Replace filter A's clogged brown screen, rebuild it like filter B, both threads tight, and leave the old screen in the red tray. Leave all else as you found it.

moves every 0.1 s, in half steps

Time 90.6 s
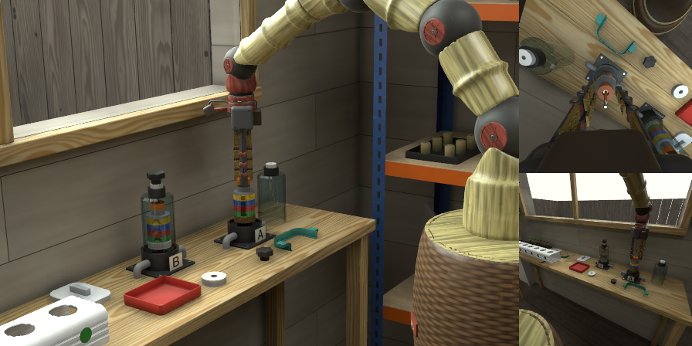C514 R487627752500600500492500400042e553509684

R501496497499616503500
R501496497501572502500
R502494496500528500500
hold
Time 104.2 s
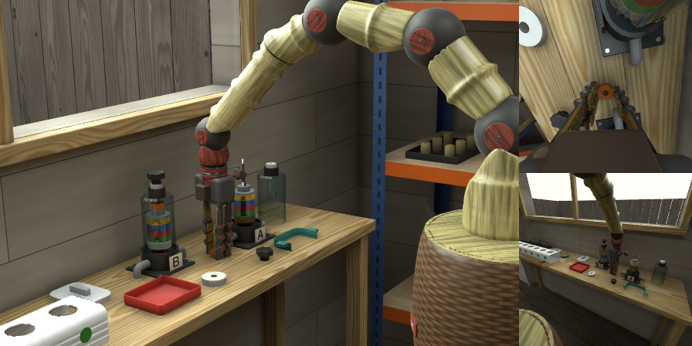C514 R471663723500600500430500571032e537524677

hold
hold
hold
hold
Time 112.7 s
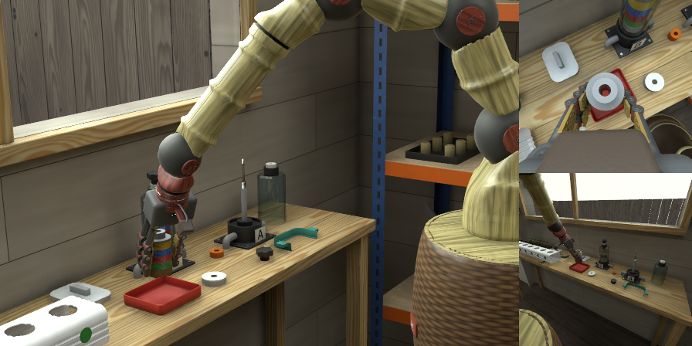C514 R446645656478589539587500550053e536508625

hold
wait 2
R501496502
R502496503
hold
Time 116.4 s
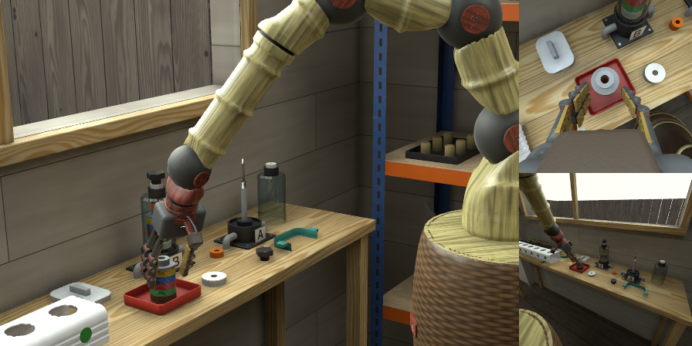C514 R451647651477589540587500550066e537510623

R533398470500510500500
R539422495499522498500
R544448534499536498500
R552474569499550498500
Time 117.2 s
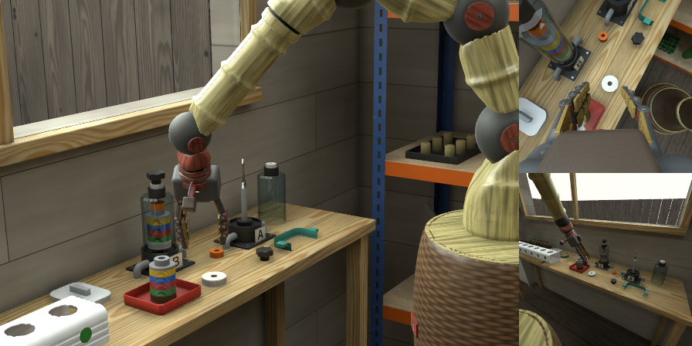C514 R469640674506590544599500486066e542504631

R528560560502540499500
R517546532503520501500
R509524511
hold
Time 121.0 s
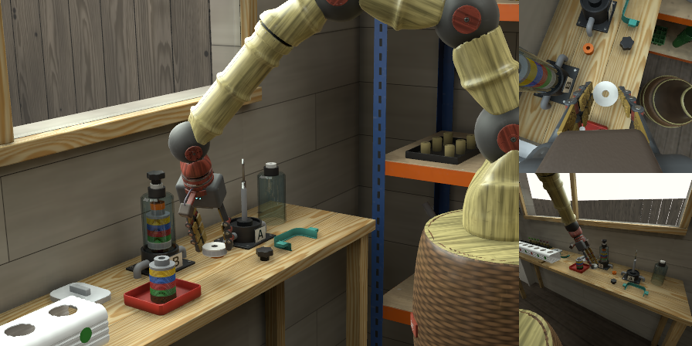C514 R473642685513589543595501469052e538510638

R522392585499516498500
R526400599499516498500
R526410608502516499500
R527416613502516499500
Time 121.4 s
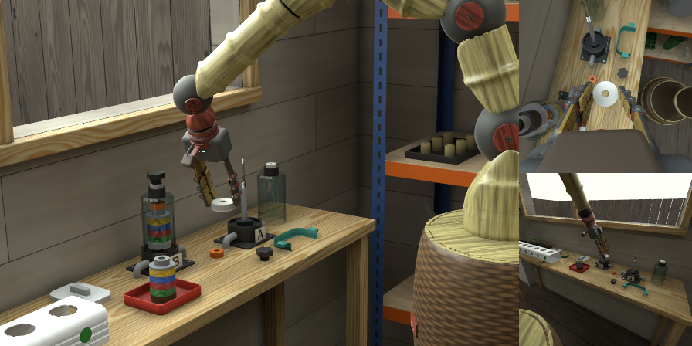C514 R477623705518589541591500459052e546501646

R528420614502516499500
R528424619502516499500
R529432620502516499500
R529440620502516499500
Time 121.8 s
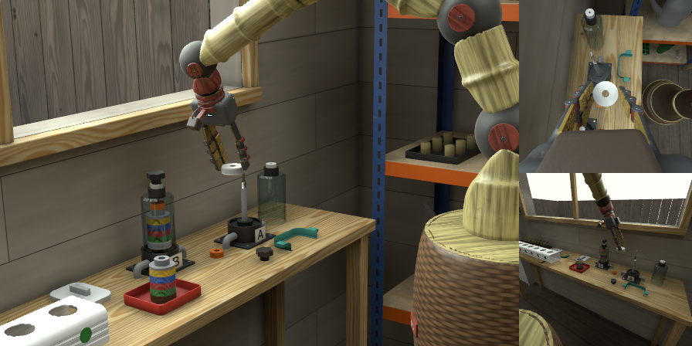C514 R482609730523590538586499449052e549499656

R527450610503514501500
R526460597503510501500
R520474575
R515488554
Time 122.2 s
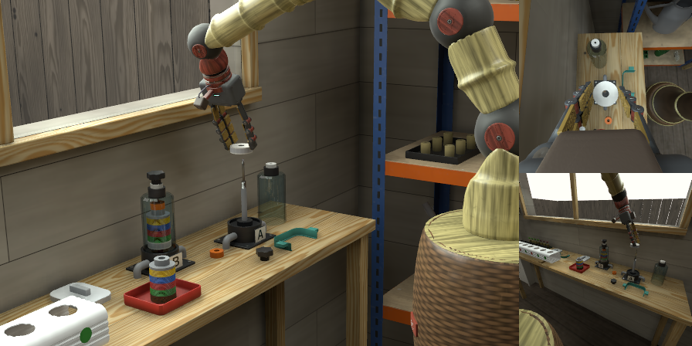C514 R486603749525590537583500444052e550501666

R510498531502500499500
hold
R503498501
hold
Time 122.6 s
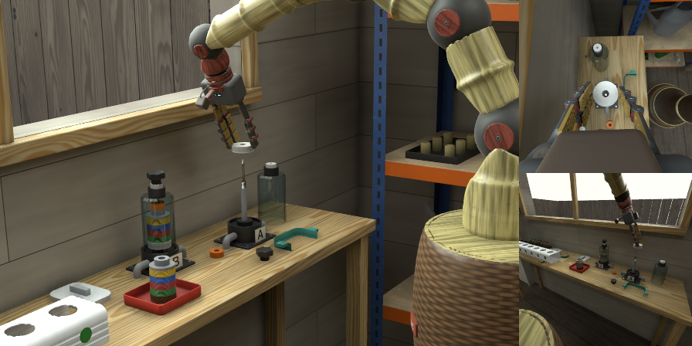C514 R487604752526589537583500444052e550503668

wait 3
R502496496
hold
hold
R502496496
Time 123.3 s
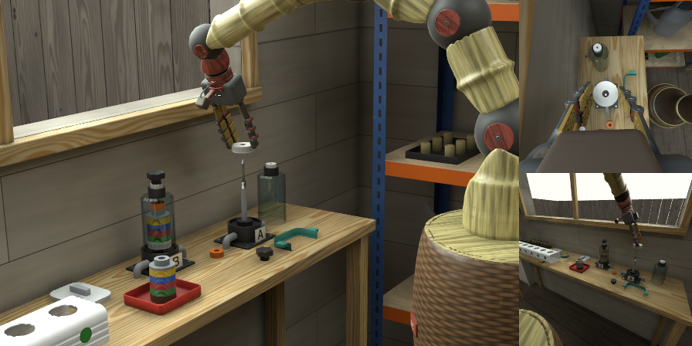C514 R487604751526589537583500444052e550503668

R502496496
hold
R503498498
R503516498
R503536498
R502552496
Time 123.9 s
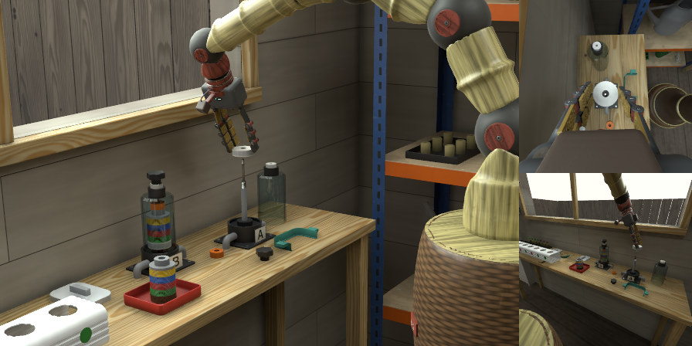C514 R487607751526589537583499444052e549504669

R501552497
R501552497
R503554498
R503554498501500502500
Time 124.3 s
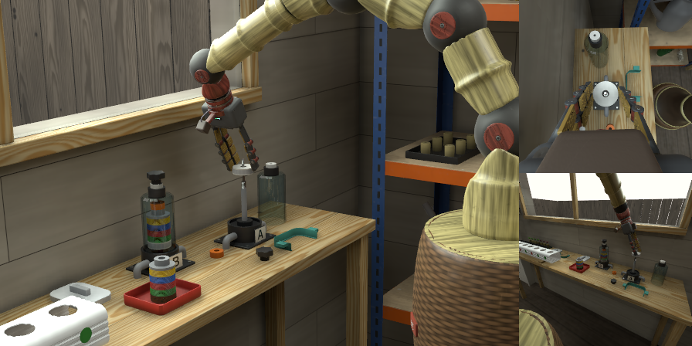C514 R487619751526589537583499444052e546509670

R503552498
R501552497
R501554497
R501554497
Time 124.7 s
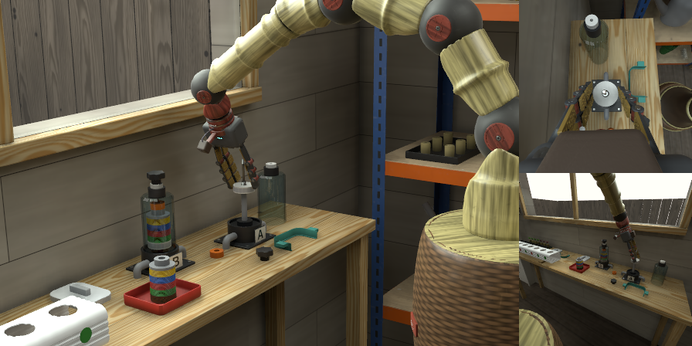C514 R487631751526589537583500444052e544515672

R503554498
R503554498
R502552499
R503544498
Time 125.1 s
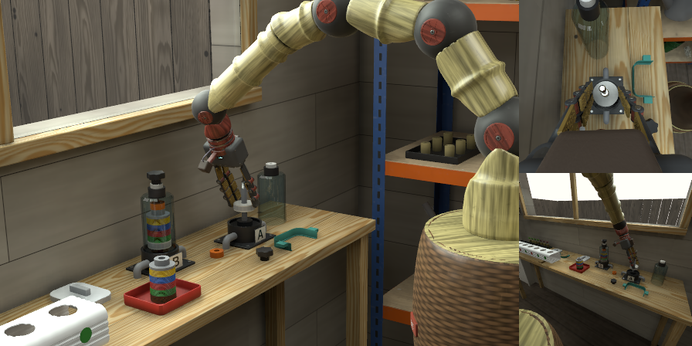C514 R487642751526589537583500443052e541521674

R501530497
R501520497
R501512497
hold
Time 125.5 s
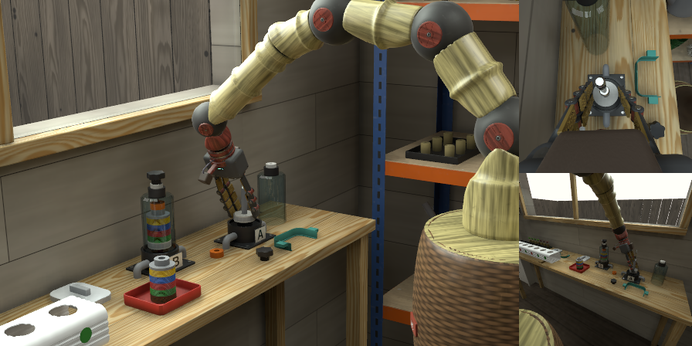C514 R487648751526589537583500444052e540524675

hold
R503498498500500500516
hold
hold
hold
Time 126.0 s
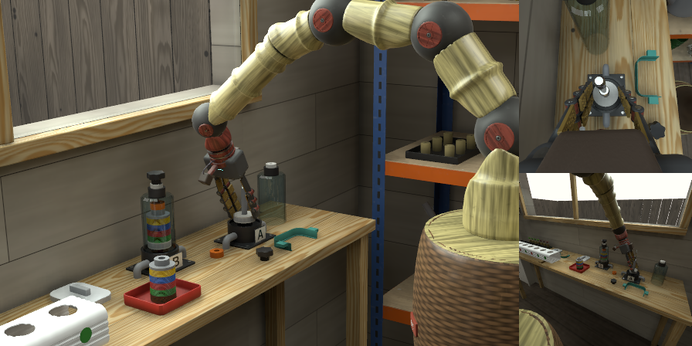C514 R487648751526589537583500444055e540524675

hold
R502496499
hold
hold
R501492497
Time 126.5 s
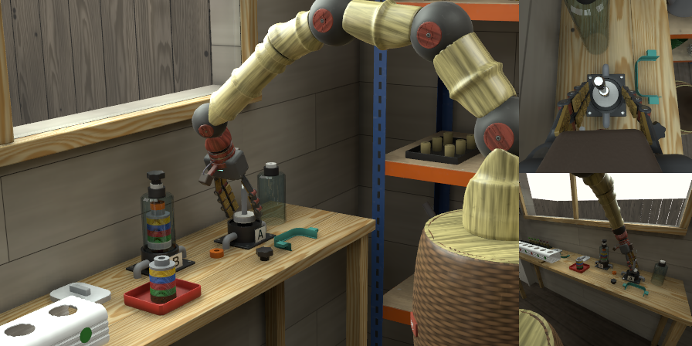C514 R487649751526589537583500444069e540524675

R495472489
R488448477
R480420463
R475406452500498500500
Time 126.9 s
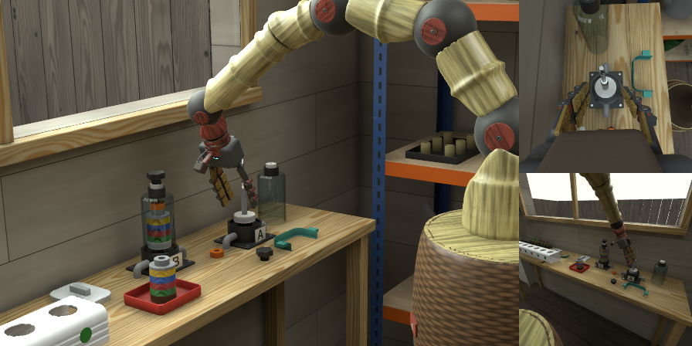C514 R484638746525589538583500444069e540519672

R468408433500490500500
R465422411500478500500
R463444389499466498500
R462460376499458498500
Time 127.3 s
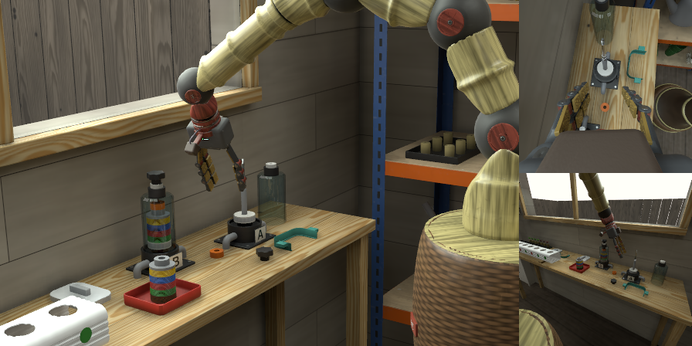C514 R477624728518589542591500459069e544507660

R460478370500454500500
R459488368500454500500
R461498367500452500500
R462504366497452499500
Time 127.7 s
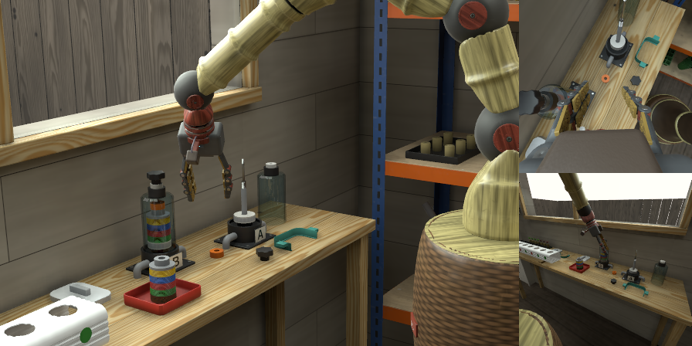C514 R468623702504589546600500491069e547499645

R464510365497452499500
R462516366497454499500
R464520368500452500500
R465524369500452500500
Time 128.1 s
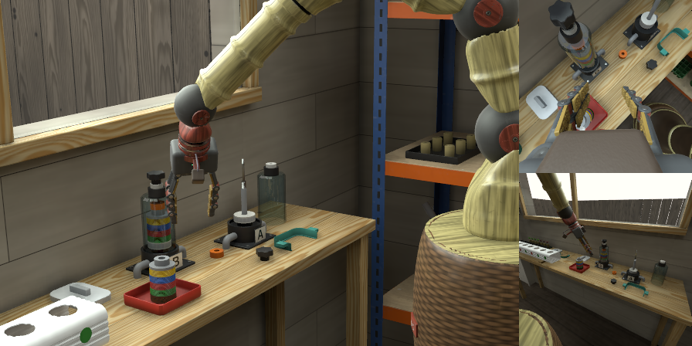C514 R461626675489589545597499524069e549497633

R466530371498454501500
R464532376498460501500
R470534397498470501500
R474532422498482501500
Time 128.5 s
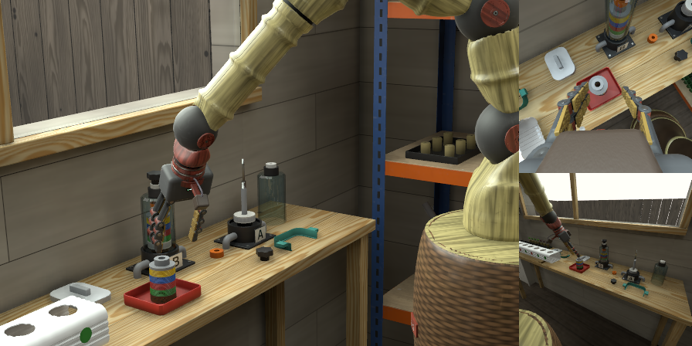C514 R454633652478589541588499548069e548499623

R482532459
R490528487
R497516502
hold
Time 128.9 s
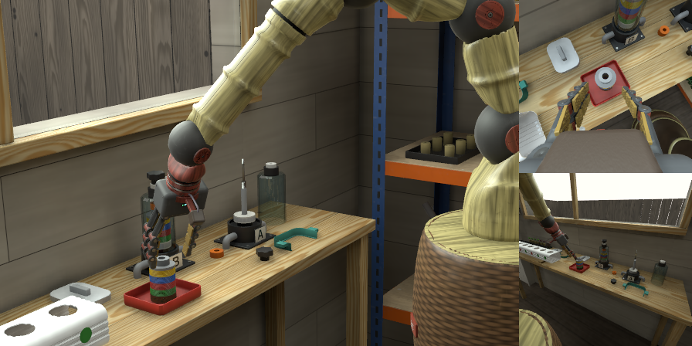C514 R452638648478589540587500549069e544503621

hold
hold
hold
hold
R502498503
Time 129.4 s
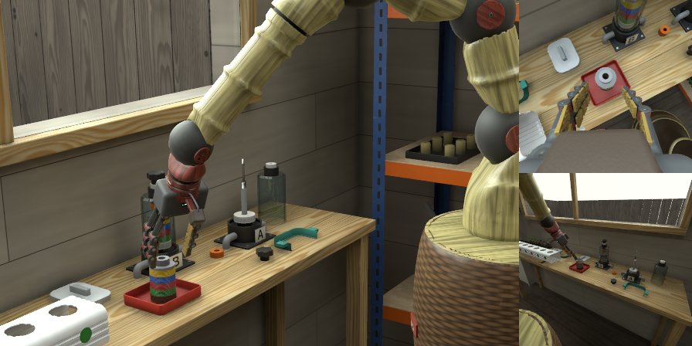C514 R452638648478589540587500549069e544503621

R501498506
hold
hold
hold
R496518512
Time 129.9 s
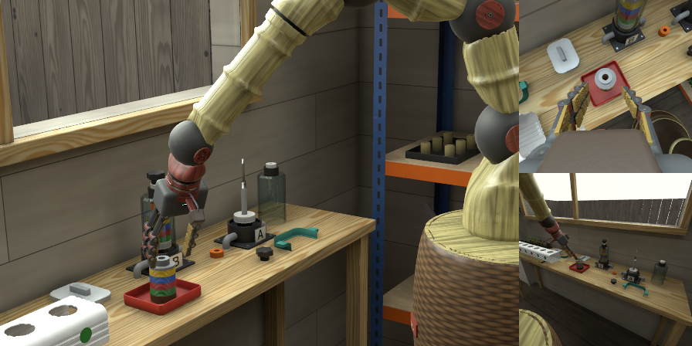C514 R452638649478589540587500549069e544503621

R490542522
R487566532
R483568534
R486562530
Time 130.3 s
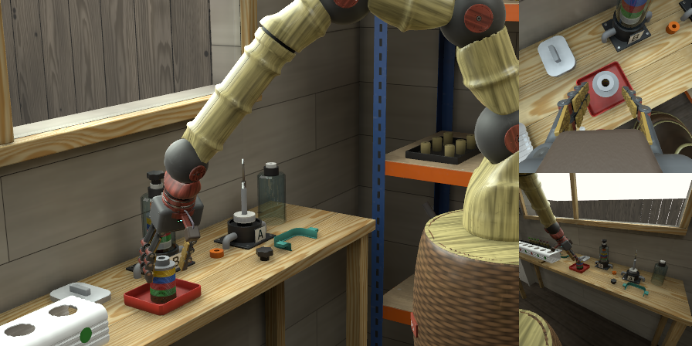C514 R449649654478589540587500549069e537511624

R490550525
R496528516
hold
hold
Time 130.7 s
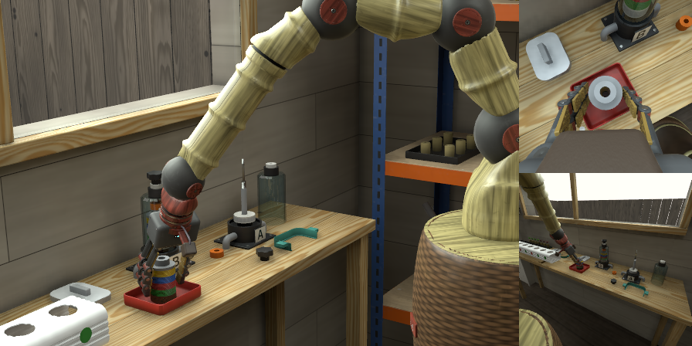C514 R447657657478589540587500549069e534516626

hold
R502498499
hold
hold
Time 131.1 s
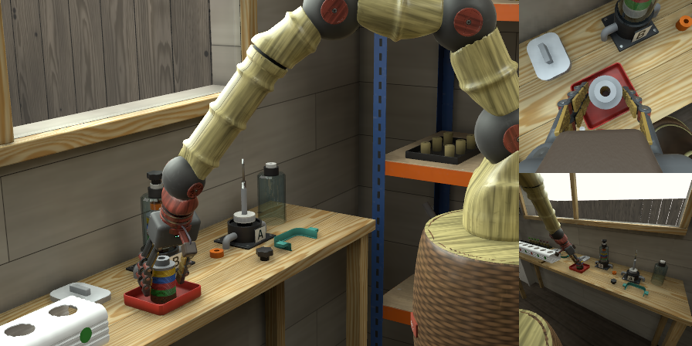C514 R447657657478589540587500549069e534516626

R502496499
hold
hold
R503498501
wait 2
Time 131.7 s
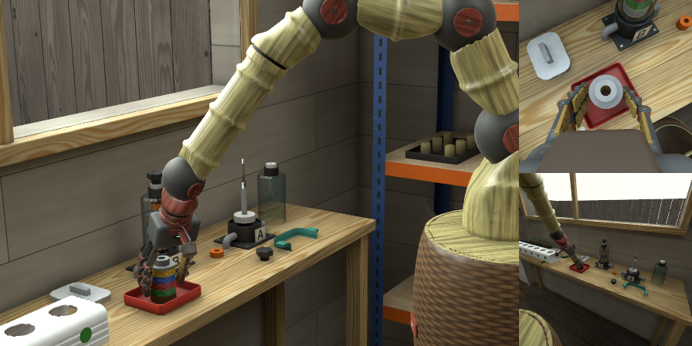C514 R447657657478589540587500549069e534517626

R503496501500500500472
hold
hold
hold
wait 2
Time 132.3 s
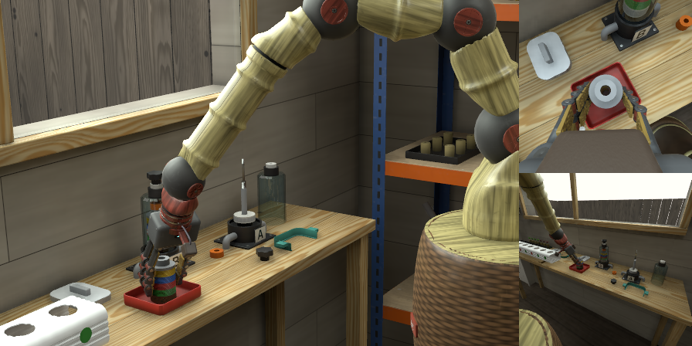C514 R447657657478589540587500549055e534516626

hold
hold
hold
hold
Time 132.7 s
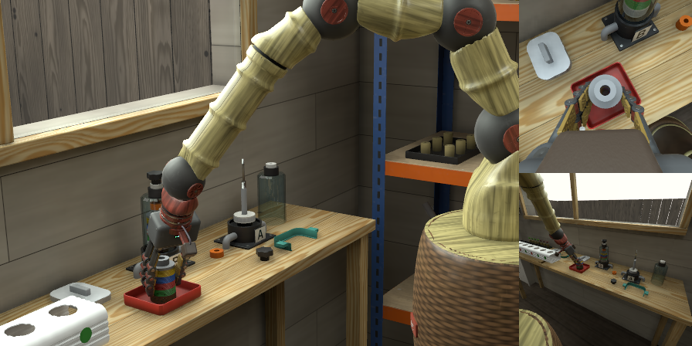C514 R447657657478589540587500549053e534516626

hold
hold
R501486502
R503464501
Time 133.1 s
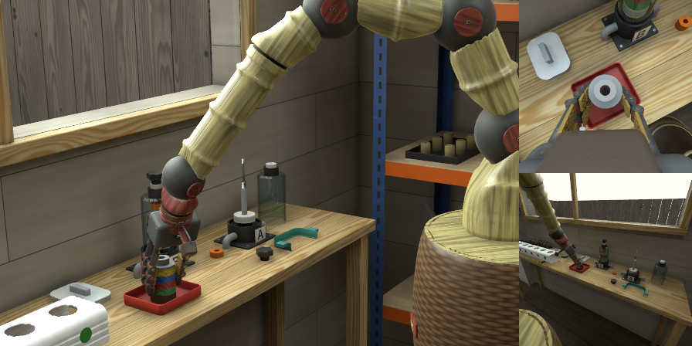C514 R447656657478589540587500549053e534516626

R503438505
R508418514500504500500
R516408535497512499500
R528404560499522498500
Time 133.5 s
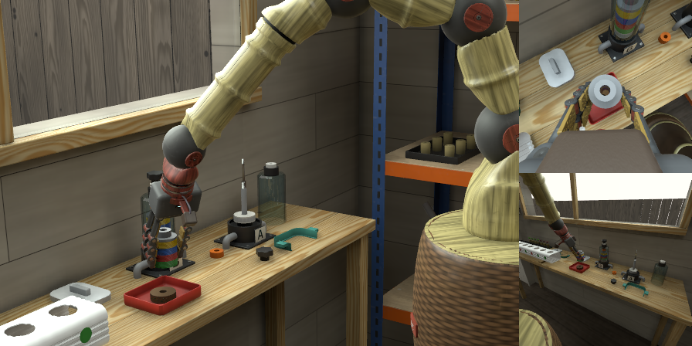C514 R449640661479589540589501545053e540507627

R536408586500534500500
R545416601500542500500
R549424611500544500500
R553432618501544497500
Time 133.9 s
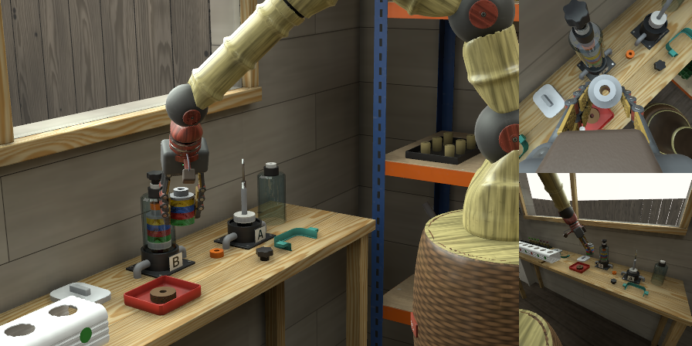C514 R457624681491589544598501519053e546499634

R552436620502546499500
R554444622502546499500
R555448624502546499500
R557452624502546499500
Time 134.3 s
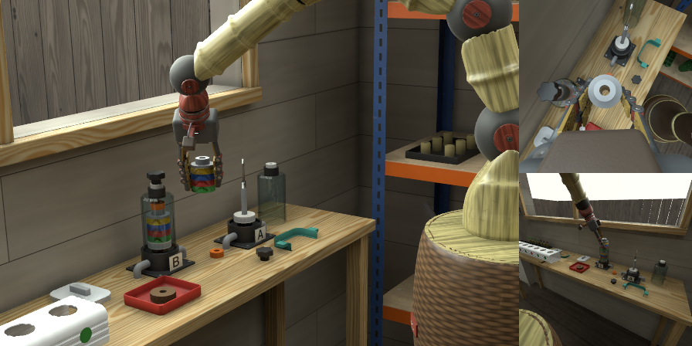C514 R467614705505589544599500488053e549497643

R557454624502546499500
R557460624502544499500
R555462624502544499500
R555468621502542499500
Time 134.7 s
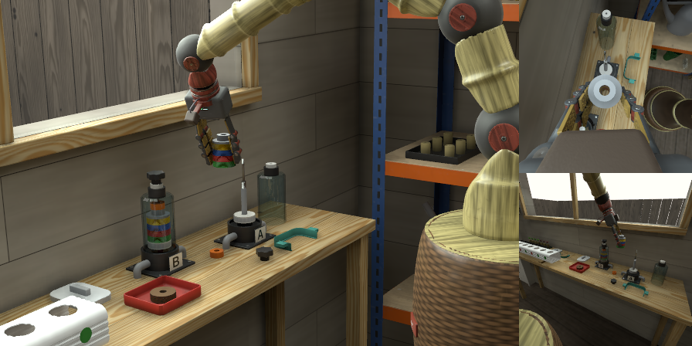C514 R478606730519589540591499458053e549498655

R551474610503536501500
R544482595503526501500
R536488574503514501500
R528496553502506499500
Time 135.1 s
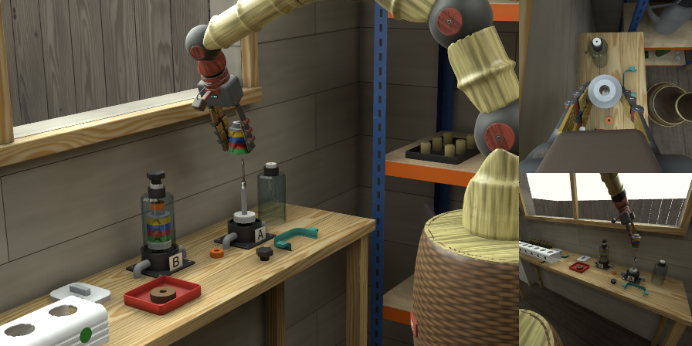C514 R486604749525589537583500444053e549502666

R517502532
hold
hold
hold
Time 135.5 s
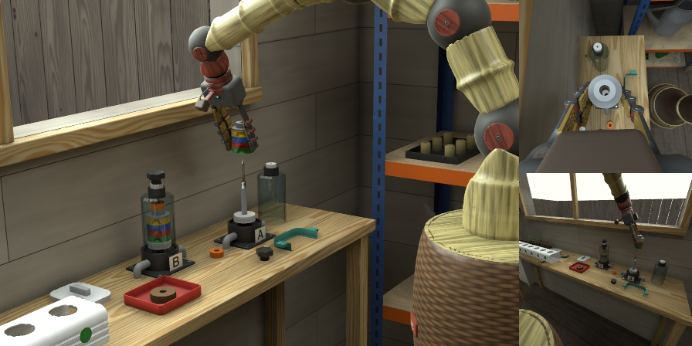C514 R487605752526589537583500444053e549504668

hold
hold
hold
R503494498
R504494495
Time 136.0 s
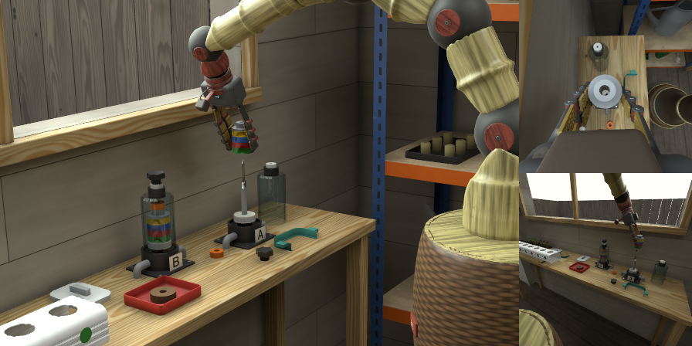C514 R487605752526589537583500444053e549504668

hold
hold
hold
R501516497
R502536496
